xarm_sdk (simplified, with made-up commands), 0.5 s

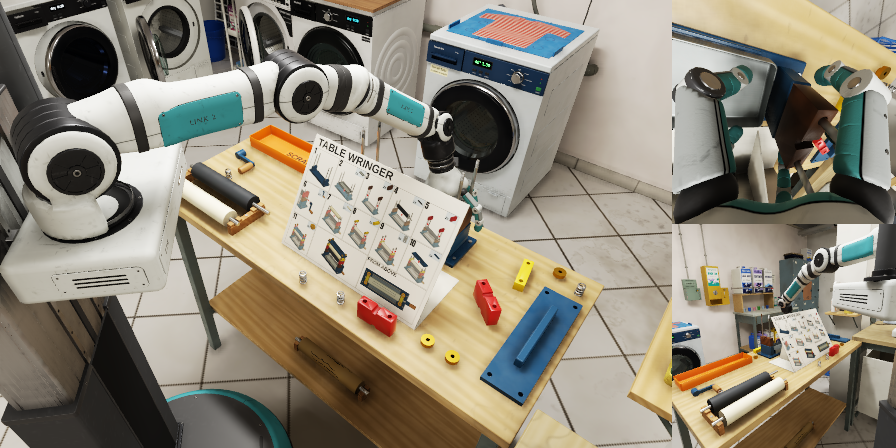R 757 257 85, 24 -26 -93, 5 -96 28, 117, tips 0 -67 147, 62 -20 147, 39 54 147, -39 53 147, -63 -21 147. Base. Camera 359 -593 879, 9 74 -67, 99 -13 -1
arm.set_servo_cartesian([757.1, 256.8, 85.2, 163.1, -12.5, 6.8])
arm.set_gripper_position(628)
arm.move_thumb(0.0, -66.7, 146.8)
arm.move_index(62.2, -20.2, 146.6)
arm.move_middle(38.9, 54.1, 147.1)
arm.move_ring(-38.9, 53.2, 146.9)
arm.move_little(-63.2, -20.9, 146.6)
base.move(0.0, 0.0, 0.0)

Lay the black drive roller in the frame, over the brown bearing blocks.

arm.set_servo_cartesian([744.8, 270.5, 143.6, 163.1, -12.5, 6.8])
arm.set_gripper_position(629)
arm.move_thumb(0.0, -66.3, 146.8)
arm.move_index(62.5, -20.2, 146.6)
arm.move_middle(38.6, 53.9, 147.1)
arm.move_ring(-39.3, 53.8, 146.8)
arm.move_little(-62.7, -20.7, 146.7)
base.move(0.0, 0.1, 0.0)
